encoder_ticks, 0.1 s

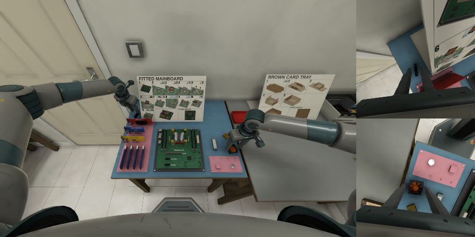R joints 58 59 -87 119 -117 77 53, 457 -320 35, 0 0 -100, -16 99 0, 70. L joints 78 41 -102 80 -102 57 -156, 717 294 57, 20 -7 -98, -35 -94 0, 29. Torso joints 804. Base. Head 0 52. Camera 131 -1 722, 61 0 -79, 0 -100 0
2706,2725,1053,3403,717,2919,2655,70,2931,2510,886,2958,889,2699,271,29,804,0,0,2048,2047,2639

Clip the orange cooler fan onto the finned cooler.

2700,2721,1033,3389,700,2889,2656,70,2931,2511,886,2959,889,2700,271,29,804,0,0,2048,2048,2638
